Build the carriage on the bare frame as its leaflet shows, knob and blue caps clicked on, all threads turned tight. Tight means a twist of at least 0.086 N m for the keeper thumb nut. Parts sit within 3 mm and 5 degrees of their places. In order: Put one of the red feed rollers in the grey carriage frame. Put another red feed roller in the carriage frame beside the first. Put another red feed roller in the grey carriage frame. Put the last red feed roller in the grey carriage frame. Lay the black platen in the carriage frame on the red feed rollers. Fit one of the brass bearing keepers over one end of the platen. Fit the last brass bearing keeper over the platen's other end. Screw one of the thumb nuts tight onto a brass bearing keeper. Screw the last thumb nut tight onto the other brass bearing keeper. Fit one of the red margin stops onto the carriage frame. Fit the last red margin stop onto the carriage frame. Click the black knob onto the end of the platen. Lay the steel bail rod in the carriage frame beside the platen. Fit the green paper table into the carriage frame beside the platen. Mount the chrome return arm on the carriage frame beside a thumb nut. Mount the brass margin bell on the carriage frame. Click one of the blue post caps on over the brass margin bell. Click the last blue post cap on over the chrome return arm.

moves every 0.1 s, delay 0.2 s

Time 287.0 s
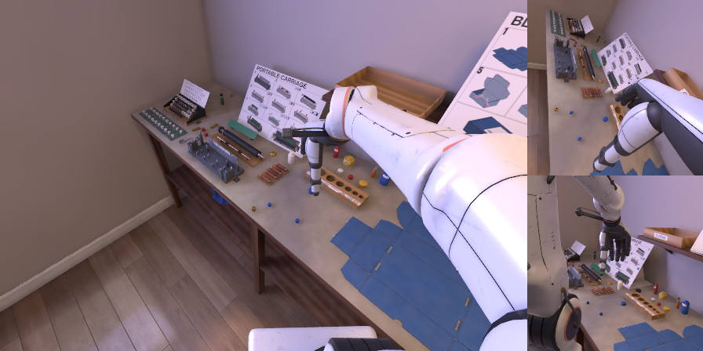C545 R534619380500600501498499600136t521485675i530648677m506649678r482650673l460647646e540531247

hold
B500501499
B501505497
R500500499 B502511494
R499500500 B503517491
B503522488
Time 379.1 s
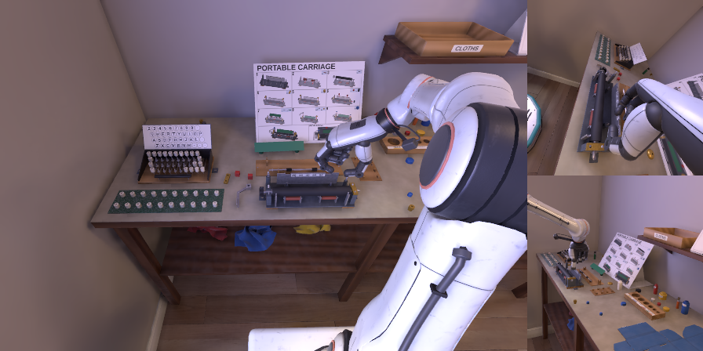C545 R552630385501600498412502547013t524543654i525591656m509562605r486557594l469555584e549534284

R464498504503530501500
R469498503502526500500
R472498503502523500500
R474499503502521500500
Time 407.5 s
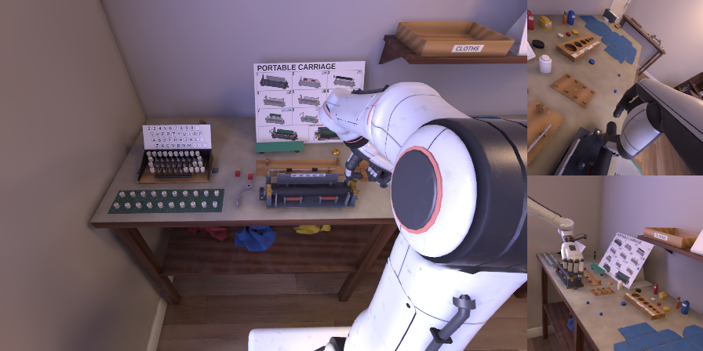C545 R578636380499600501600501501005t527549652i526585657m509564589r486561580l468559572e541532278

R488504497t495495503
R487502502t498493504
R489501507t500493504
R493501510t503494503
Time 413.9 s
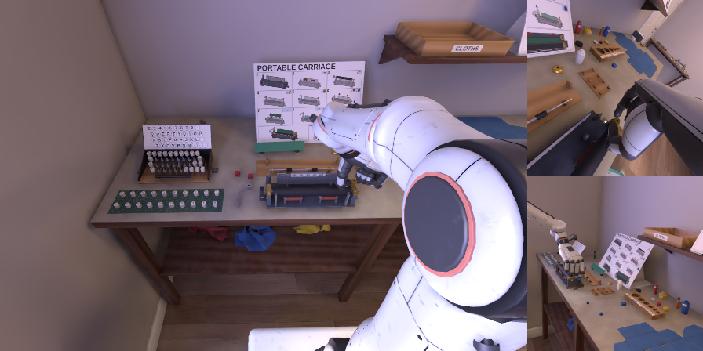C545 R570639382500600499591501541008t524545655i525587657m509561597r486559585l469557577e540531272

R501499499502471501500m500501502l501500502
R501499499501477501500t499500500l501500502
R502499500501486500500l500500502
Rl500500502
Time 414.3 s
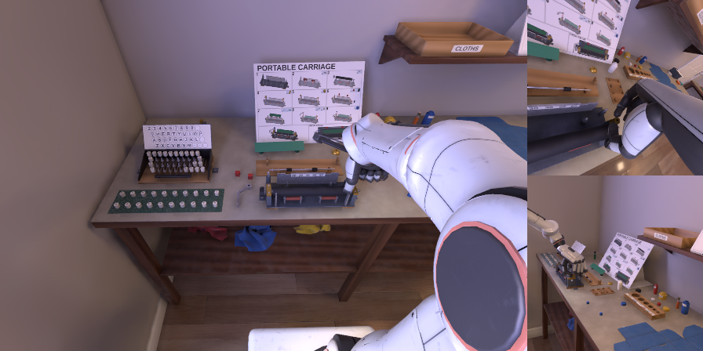C545 R570638382500600500555500584007t525546655i525587657m509562603r486557592l469557580e540530260

Rm500500501
Rl501499502
hold
hold
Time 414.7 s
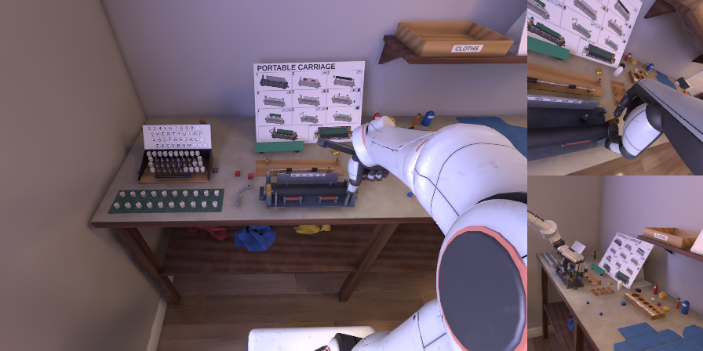C545 R571638382500600500551500586007t524546655i525587657m509562604r486557592l469557582e540530259

Ri500499500m500500502r500500502l500500502
Ri500495500
hold
Ri501494500
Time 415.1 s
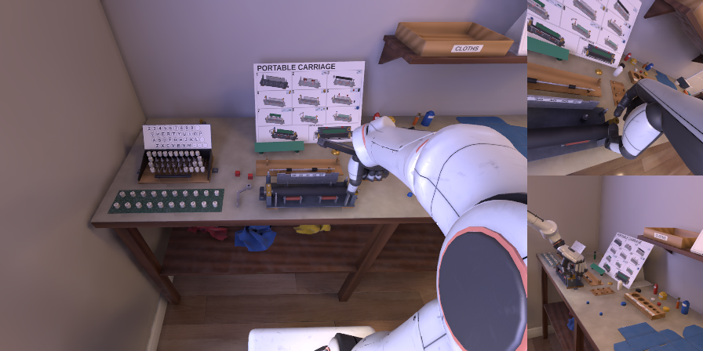C545 R571638382500600500551500586006t524546655i525586657m509561605r486557594l470556585e540530259

Ri501494500
Ri501494500
Rt500504499i500497498m500500499r500500499l501500499
Rt501510496i501493494m500500496r500500496l501500497
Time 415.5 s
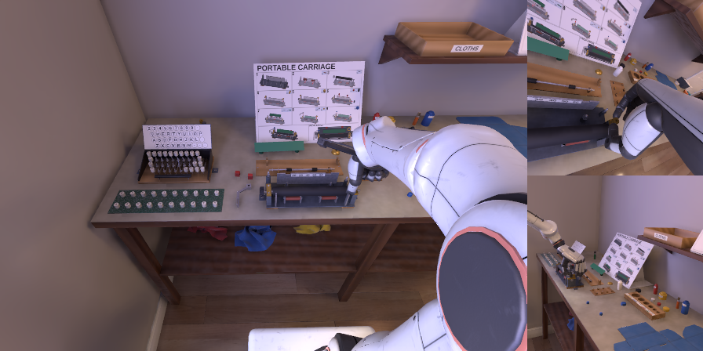C545 R571638382500600501551499586004t524546655i526580658m509562605r486557594l469556585e540530259

Rt501515493i502488491m500499495l501500496
Rt502515493i503487492m500500495r500500496l501501496
Rt502515494i503486493m500500495r500500496l501501496
Rm500500495r500500496
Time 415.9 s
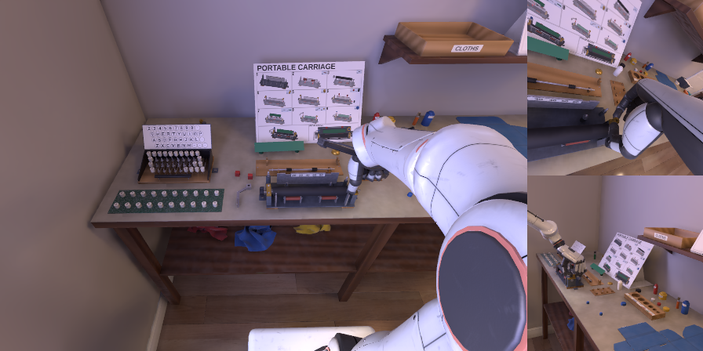C545 R571638382500600500551500586000t524549654i526579656m509561600r486557590l470556581e540530259

Rm500500496r500501496l500501497
Rm500500496r499501496l500501497
Rm500500496r499501496l500501497
R499499499500506500500m500500496r499501496l500501497
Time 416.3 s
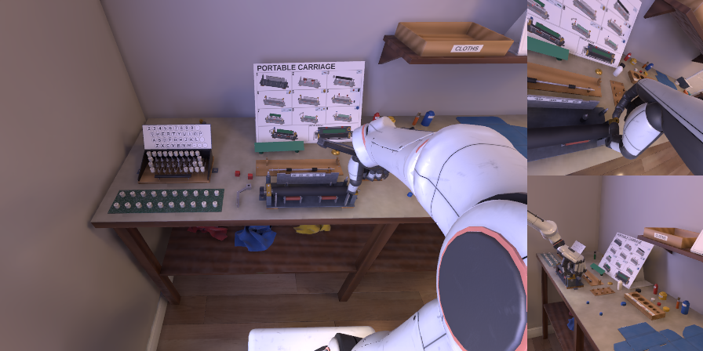C545 R571638382500600500551500586000t524549654i527579656m509561595r486558585l470557577e540530259

R499499499500516500500
R500499499500523500500m500502498r500502498l500501498
R500499499500525500500
R500499499500526500500m500502498r500502498
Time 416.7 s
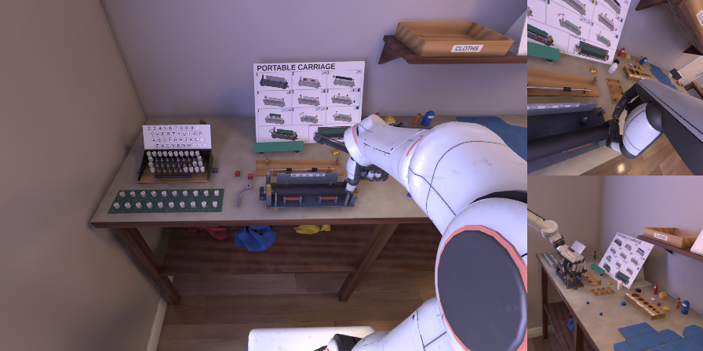C545 R570638382500600501564500577000t523549654i527579656m509562591r486558581l469559574e540530260

R500499499500526499500
R500499499499522499500
R500499499499519500500
R500499499499519500500
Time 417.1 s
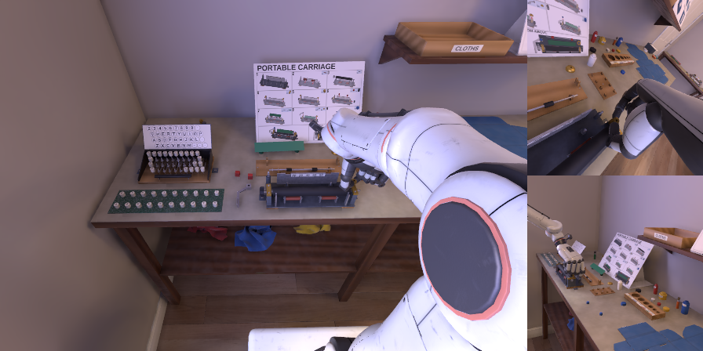C545 R570638381500600502588499547001t523549654i527579656m509564589r486560580l469559573e540530266

R500499499500519500500
R500499500500519500500
R500499499499518500500t504514493
R500499499499519500500
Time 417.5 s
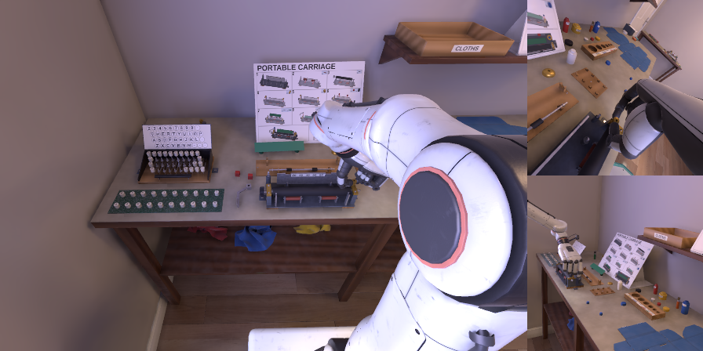C545 R570638381500600502599500516001t523549654i527579656m509564589r486560580l469559573e540531276

R500499499500519501500
R500499500500518501500
R500499500499519500500
R500499500499519500500
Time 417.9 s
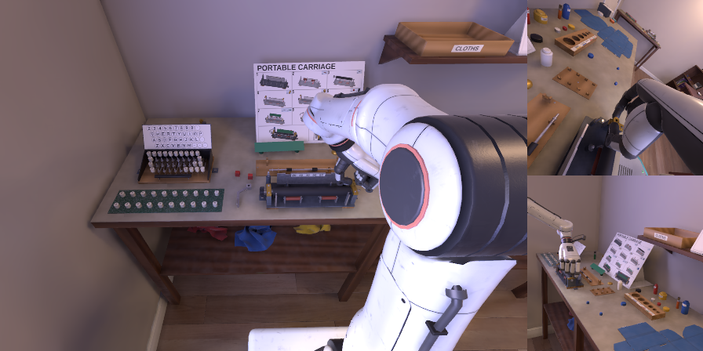C545 R570638381500600502600500491002t524549654i527579656m509564589r486560580l469559573e539533282

R500499500500518501500
R500499499500519501500
R500499500499514501500
R500499500
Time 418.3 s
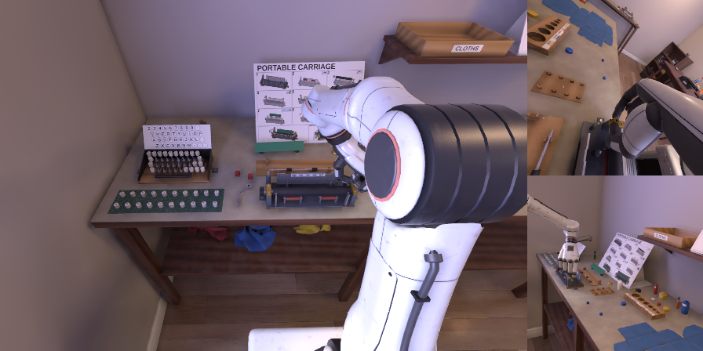C545 R570639381500600502593501463002t524549654i527579656m509564589r486560580l469559573e539535290

R500499500500501500500
hold
hold
Rt504514494i501487493
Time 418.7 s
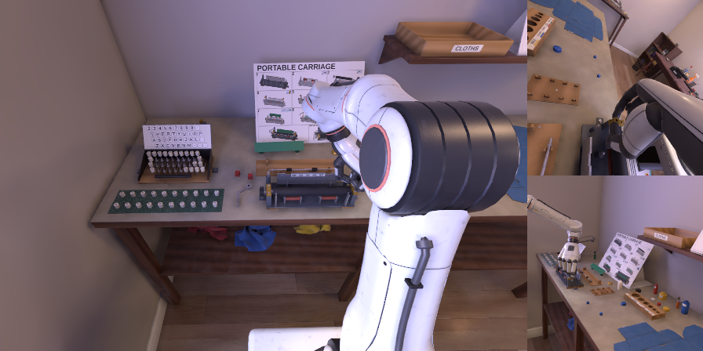C545 R570639381500600501589501455001t524549654i527579656m509564589r486560580l469559573e539537294

R501499499500498501500t502507497i500494497
R501499499500497501500t500499500i501500500
R500499499500496500500i501501500
R500499500500494500500t500499500i501501500
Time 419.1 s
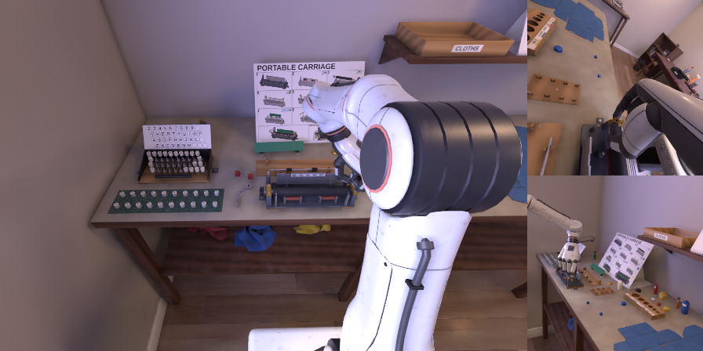C545 R570639381500600501590501456002t524548654i526580657m509564589r486560580l469559573e539537294

R501499500500480500500t500498500i500502500
R502499500500465500500t500497499i500503499
R501498499500456500500t500496499
R501499499501452500500t500498500
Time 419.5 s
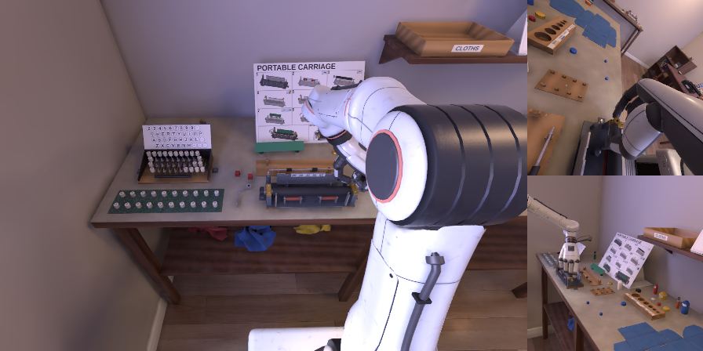C545 R570639381499600501598501478006t524546654i527582657m509564589r486560580l469559573e539535290

R501499499501451500500t500501500i499503500m500498507r500500504l501497504
R501499499501453500500t500503501m500497510r500498505l500498504
R501498500502462500500i498502500m500498511r500497510l501497508
R501498500502471500500m500500509r500498507
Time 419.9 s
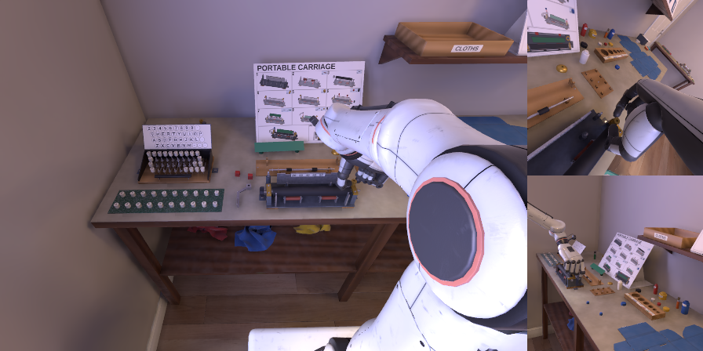C545 R570639382500600499584501555008t524545654i526586656m509562595r486560583l469557576e540530267

R500499500501475500500r500499506l501499506
R500499499501477500500r500500503
R501499499501485501500r500500502
R502499500501495501500r500500502
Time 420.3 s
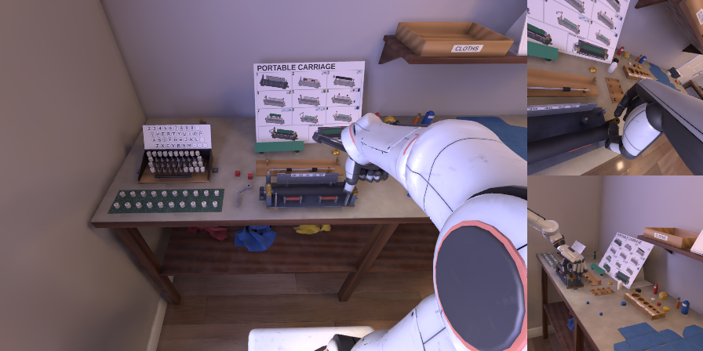C545 R570638382500600500558500581007t524546655i525587656m509561603r486557591l470556583e540530261

Rm499500501l500500501
hold
hold
hold
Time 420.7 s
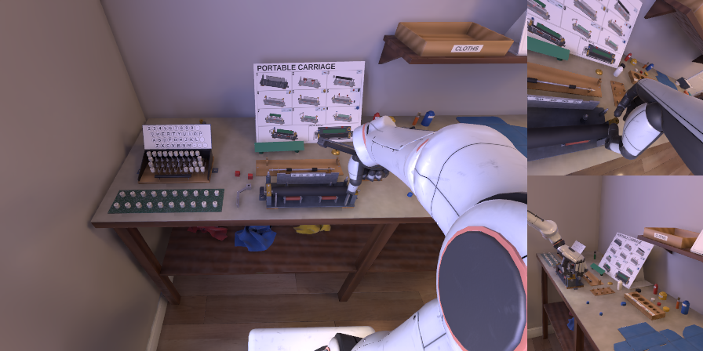C545 R571638382500600500551500586007t524546655i525587656m509561604r486557593l469556584e540530259

Rt501500500m500501501
Ri500495500
hold
Ri501495500m500500501
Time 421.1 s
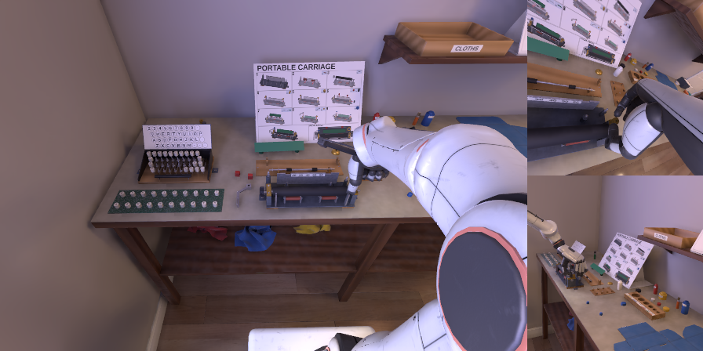C545 R571638382500600501551500586007t524546655i525587656m509562605r486557593l469556584e540530259

Ri501495500
Ri501495500
Ri500495500
Rt500504498i500497498m500500499l501500500
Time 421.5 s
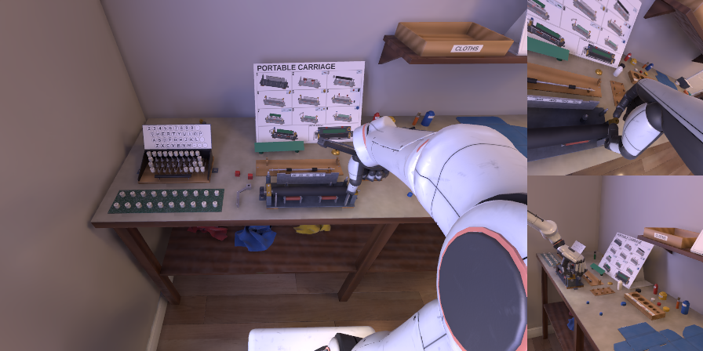C545 R571638382500600501551500586004t525546655i526581657m509562605r486557593l469556584e540530259

Rt500510496i501493495m500500496r500500497l501500497
Rt501515494i502488492m500499495r500500496l501501496
Rt502515494i503487493m500500495r500500496
R500499499t502515494m500500495r500500496l501501496
Rm500500495r500500496
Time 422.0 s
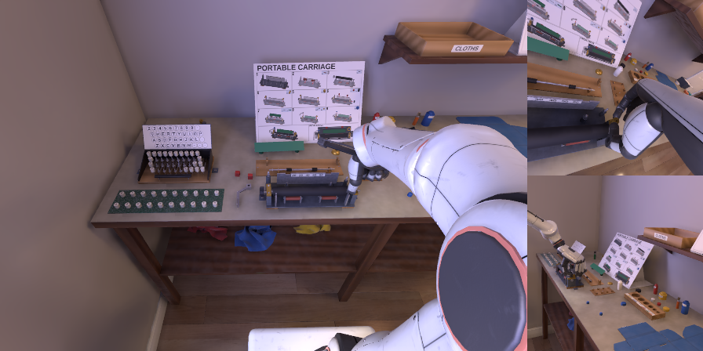C545 R571638382500600500551500586000t524548654i526579656m509561601r486557590l470556581e540530259

Ri501486493m500500496r500501496l501501497
Rm500500496r500501496l500501497
Rm500500496r499501496l500501497
R500500499500506500500m500500496r499501496l500501497
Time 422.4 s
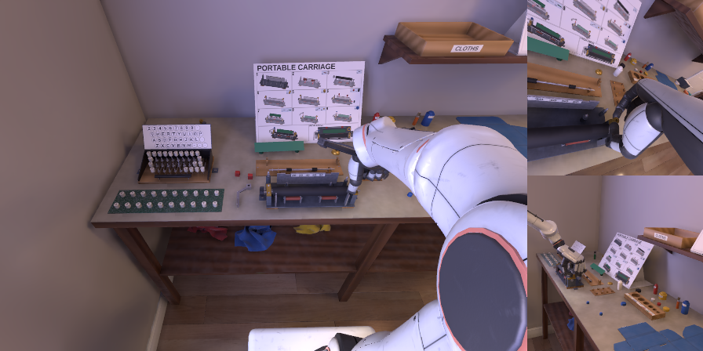C545 R570638382500600501551500586000t524549654i526579656m509561595r486558585l470557577e540530259

R500500499500516500500
R500499499500523500500m500502498r500502498l500501498
R500499499500525500500
R500499499500526499500
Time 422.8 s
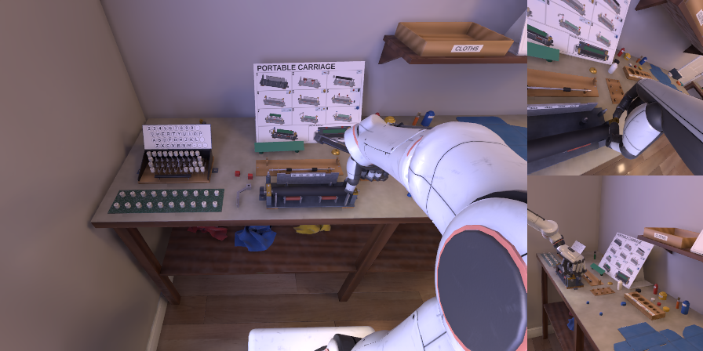C545 R570638382499600501564500577000t524549654i526579656m509561591r486559581l469559574e540530260

R500499499500525499500t503514494m500501499r499502499
R500500499499522500500
R500500499499520500500
R500499499499519500500
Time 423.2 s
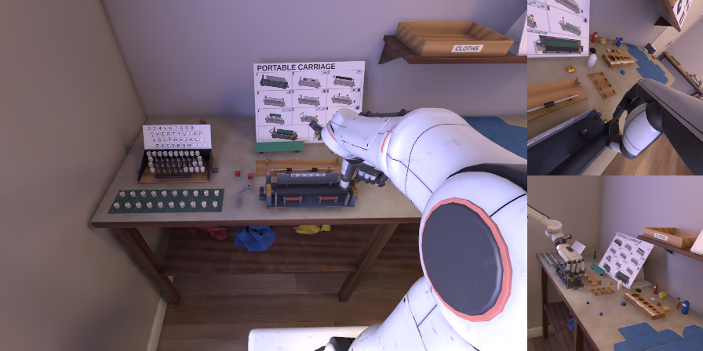C545 R570638381500600502588499548002t524549654i526579656m509564589r486561580l469559573e540530266

R500499499499518500500
R500500499499519500500
R500500499499519500500
R500500499500519500500
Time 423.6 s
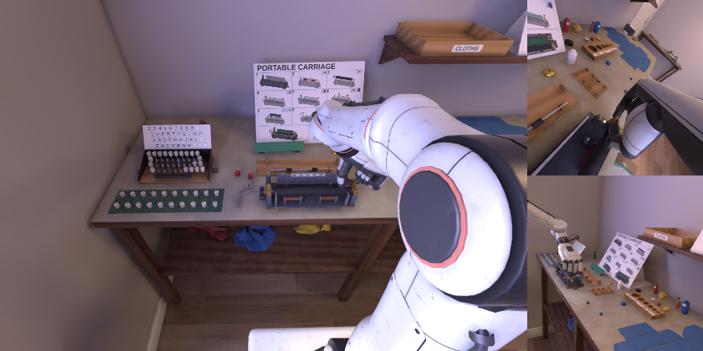C545 R570638381500600501598500520002t524549654i526579656m509564589r485561580l469559573e540531274

R500500499500519500500
R500500498499518501500
R500499498499518501500
R499499499500519500500
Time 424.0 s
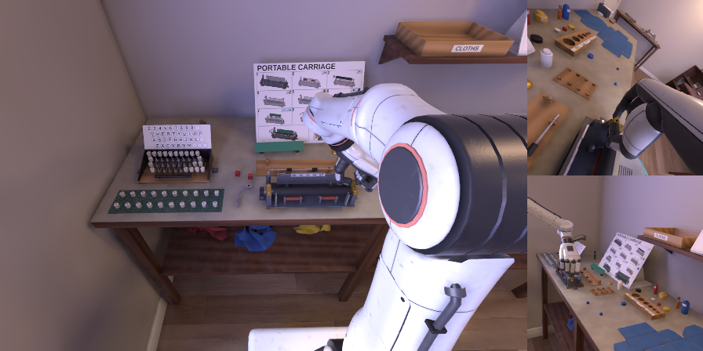C545 R570638381500600502600500491002t523549654i526579656m509564589r485561580l469559573e539533282

R499500499500519500500
R500500499500519501500
R500500499500513501500
R500499499499506500500
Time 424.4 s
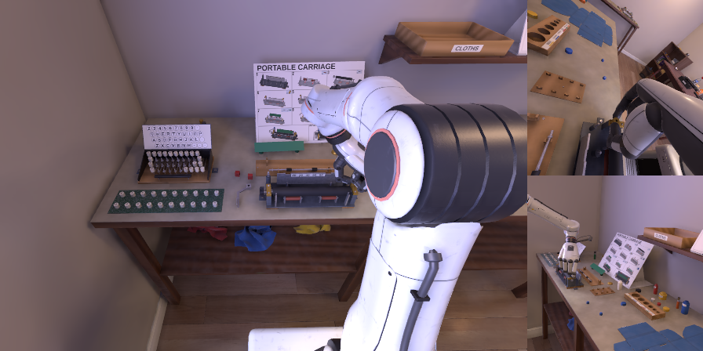C545 R570638381500600502592501460001t522549654i526579656m509564589r485561580l469559573e539536292

R500499499
Rt506515493i503487493r500500499
Rt506514494i503488494
R500499499501499500500t503507497i501494497
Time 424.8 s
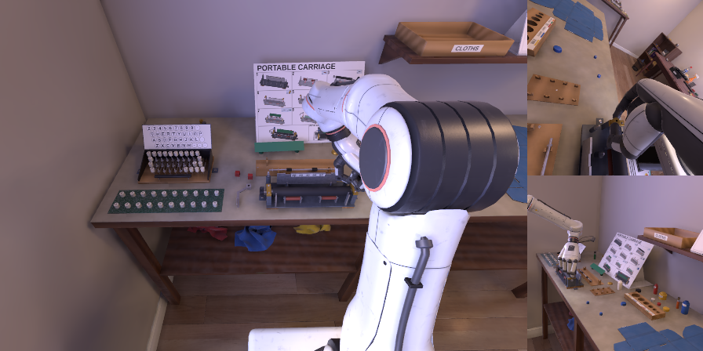C545 R570638381500600501589500455001t522549654i526579656m509564589r485561580l469559573e539537294

R500499499501498500500t499500500i499500500r500500501
R500500499500497500500t499499500i499501500r500500501
R500500499500496500500t500498500i499501500
R501499499500488500500t501498500i500502500
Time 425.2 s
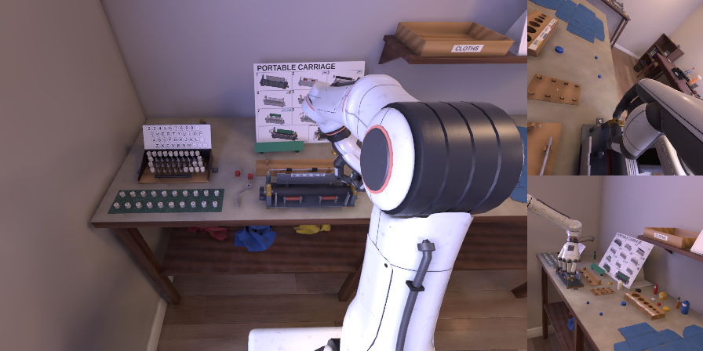C545 R570638381500600502590501457003t521548655i526580657m509564589r486561580l469559573e539536293

R501499499500476500500t501497500i500503500r500500499
R501499499500466500500t500496499i499503499
R501499500500461500500t500497500m500500501r499500500l500500501
R502498500501459500500t501501500i499503500m500499507r500500504l500500504
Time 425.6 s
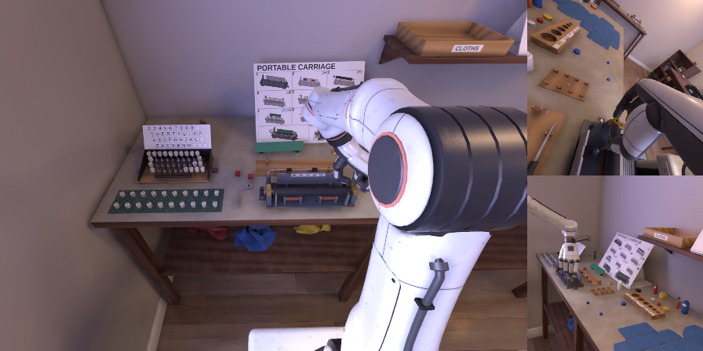C545 R570639381500600501598501482007t522545655i526583657m509564589r486561580l469559573e539534288

R501498500501458500500t502503500m500497510r500498505l500499505
R501498499501459500500t502503500m500498511r500497509l501498505
R501499500501462500500m500500508r500498507l501498504
R501498500502469500500r500501505l501497506
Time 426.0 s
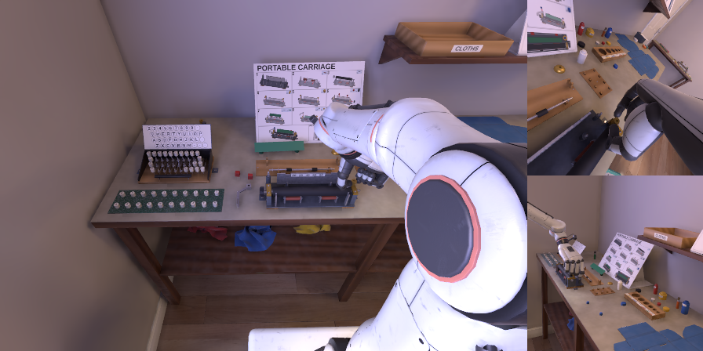C545 R570639381500600499590501544008t523545654i525587656m509561597r486559585l468559577e540531271

R501498500502484500500m500500503r500500503l501498504
Rm500500502r500500502l501499503
Rr500499502l501500502
Rm500501501r500499502
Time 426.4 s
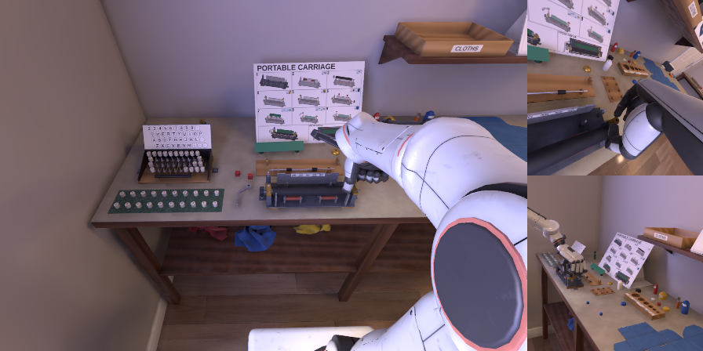C545 R570638382500600500569500572007t524546654i525587657m509561604r486558592l469555583e540530262

hold
hold
Rt500502500i500498500
Rt501505500i501495500
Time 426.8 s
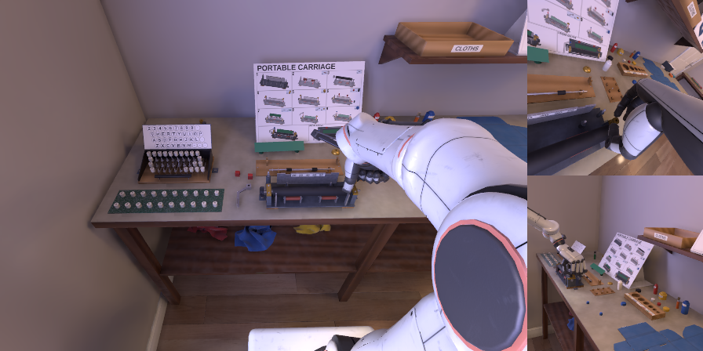C545 R570638382500600501569499572007t524546654i525587657m509562605r486557594l470555585e540530261

Rt501501500
Rt500499500i500495500
Ri500495500
Ri500499500
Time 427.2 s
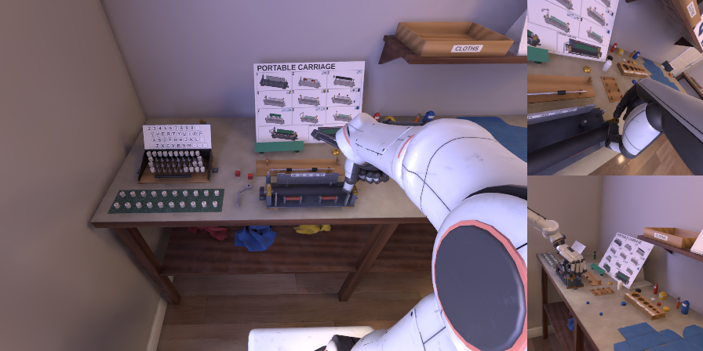C545 R570638382500600501569499572004t524546655i526581657m509562605r486557594l470555585e540530261

Rt501506498i501496497m500500499r500500499l500500499
R500500499t502512495i502491494m500500495r500500496l501500496
Rt502516493i503487492
Ri502488494m500500495r500500496l501501496
Rt501514494i502487494m500500496r500500496l501501496
Rm500500496r500500496
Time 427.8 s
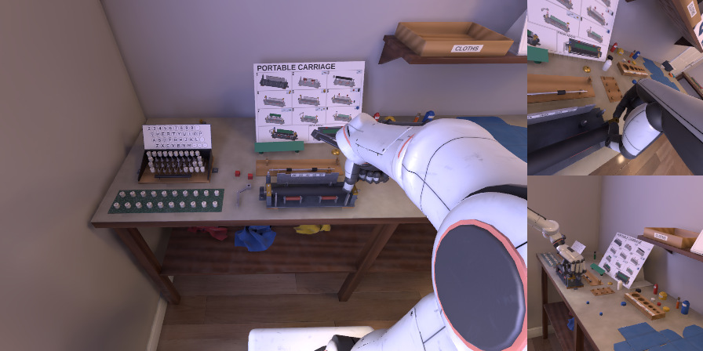C545 R570638382500600501569499572001t525549654i526580656m509562601r486557590l470555581e540530261

Rm500500496r500501496l500501497
Rm500500496r500501496l500501497
R500499499500507500500m500500496r500501496l500501497
R500499499500514500500m500500496r500501496l500501497
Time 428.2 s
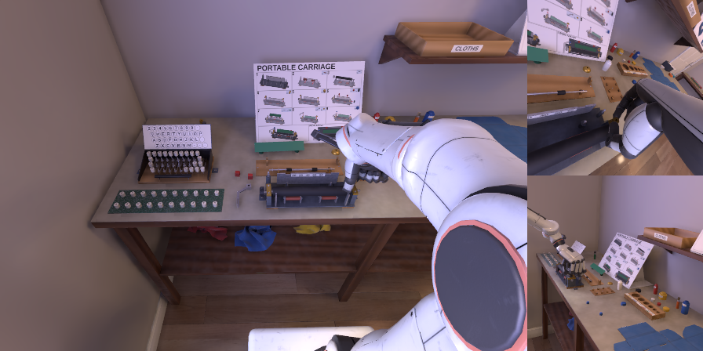C545 R570638382500600501569499572001t524549654i526580656m509562596r486557586l470557577e540530261

R500499499500517500500
R500499499500518500500m500501497r499502498l500501498
R500500499499518500500
R500500499499518500500
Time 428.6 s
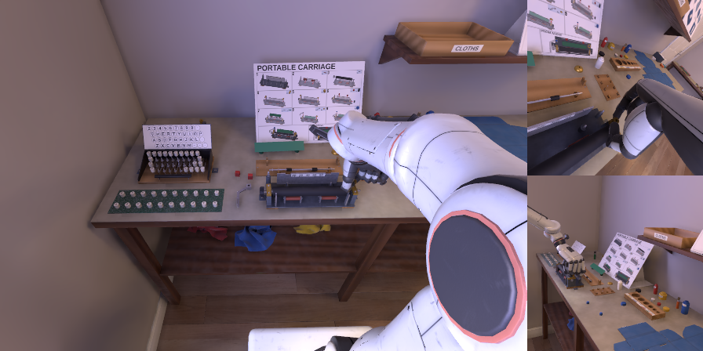C545 R570638381500600502581499559000t523549654i526580656m510562591r486558581l469558573e540530264

R500499499500518500500t505514494m500501500r500502499l500501500
R500499498500518500500
R500500498499518501500
R500500498499519501500
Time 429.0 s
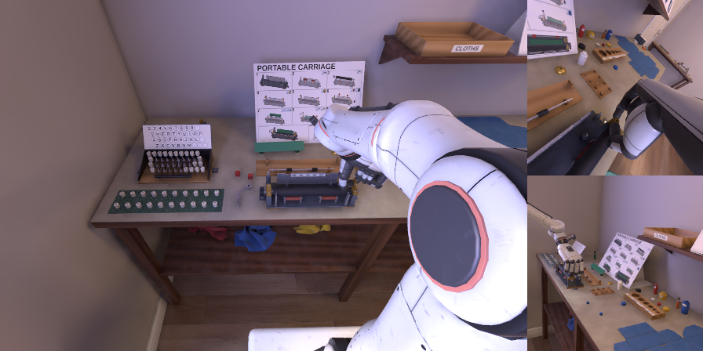C545 R570638381500600502594499534001t522549654i526579656m510564589r486560580l469559572e540531271

R500499499499518500500
R500499500500518500500
R500500500500518500500
R500500500499518500500
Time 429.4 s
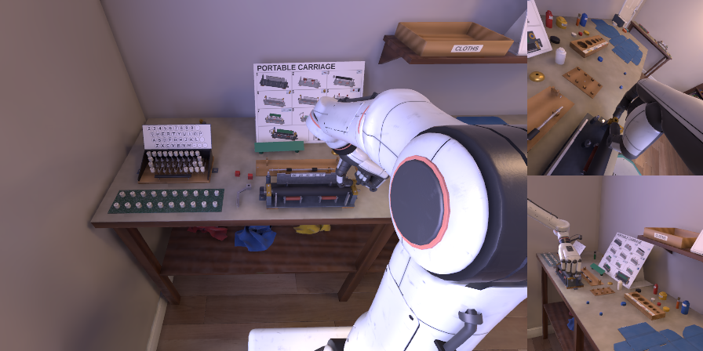C545 R570638381500600501600500504001t522549654i526579656m510564589r486561579l469560572e539532280

R499500500499518501500
R499500500500517501500
R500499500500511500500
hold
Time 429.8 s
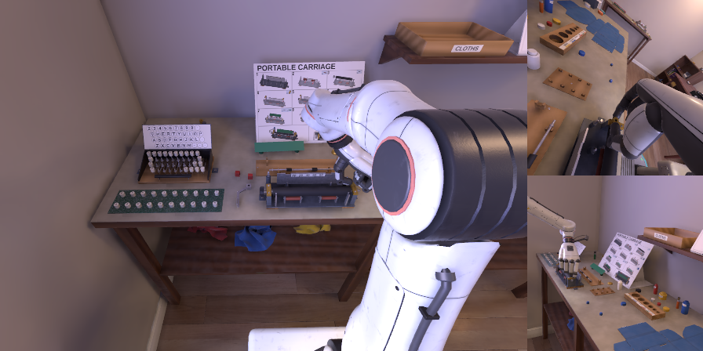C545 R570638381500600501598500479001t521549654i526579656m510564589r486561579l469560572e539534287

hold
R501499502499498501500t506511495i502491495
R501499502500497501500t502504498i501496498
R501499502500496500500t500499500i500501500
